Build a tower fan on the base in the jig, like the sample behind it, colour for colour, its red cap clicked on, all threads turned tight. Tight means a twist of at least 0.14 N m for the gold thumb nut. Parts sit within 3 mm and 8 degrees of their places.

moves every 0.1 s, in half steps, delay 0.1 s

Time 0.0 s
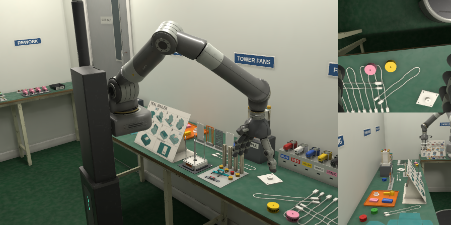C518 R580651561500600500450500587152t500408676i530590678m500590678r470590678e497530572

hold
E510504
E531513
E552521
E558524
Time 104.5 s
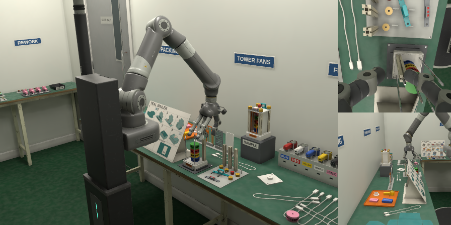C518 R551670680496600496423494437029t500473676i530625657m500525678r470624657e486527668

R584538489
R556530490
R532520494
R513508498
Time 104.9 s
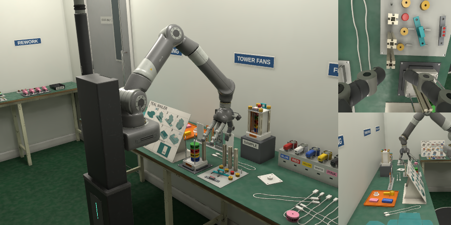C518 R567677678495600496423494437029t500473676i530625657m500525678r470624657e500537671

hold
hold
R500500500501500498500
hold
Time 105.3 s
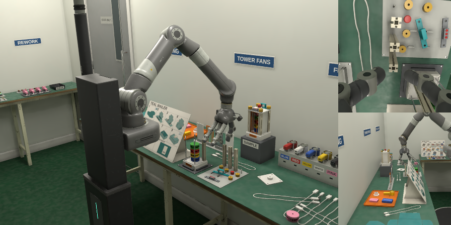C518 R568678678496600497423495436029t500473676i530625657m500525678r470624657e501538671

R498504499
R497512501500496500500
R497524501500494500500
R500532500
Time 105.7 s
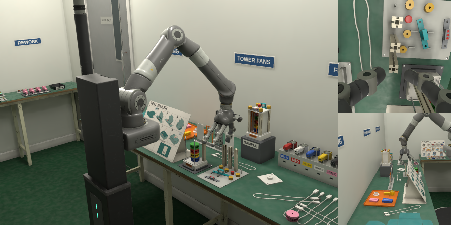C518 R567680678496600497424495435029t500473676i530625657m500525678r470624657e502539671

R500532500
R500526500
R500516500
hold
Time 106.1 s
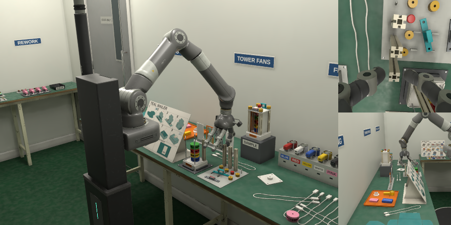C518 R567686678496600496425495434029t500473676i530625657m500525678r470624657e505543673

hold
hold
Rt500505500m500495500
hold
hold
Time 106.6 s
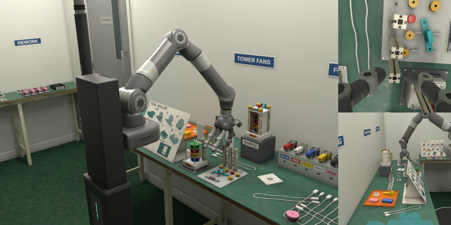C518 R567686678496600497425495434025t500475676i530625657m500523678r470624657e505543673

Rt500505500m500495500
Rt500505500m500495500
Rm500495500
Rt500505500m500495500
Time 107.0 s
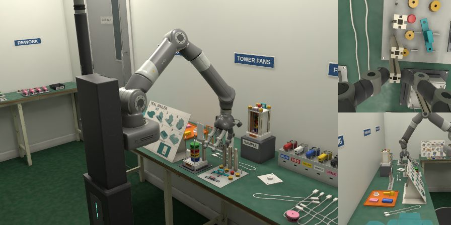C518 R567686678496600497425495434015t500480676i530625657m500518678r470624657e505543673

Rt500502499m500496498
Rt500506498i500497503m500490496r500495504
Rt500510496i500493506m500484493r500493506
Rt500511496i500491508m500483493r500492506
Rt500512495i500492506m500483493r500492506
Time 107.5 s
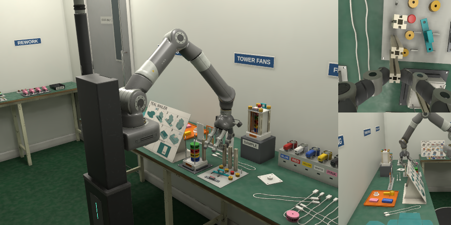C518 R567686678496600497425495434011t500482676i530622660m500516678r470621660e505543673

Ri500492506r500492506
Ri500494505r500492505
Rt500511496r500492505
R500490500i500499500r500492505
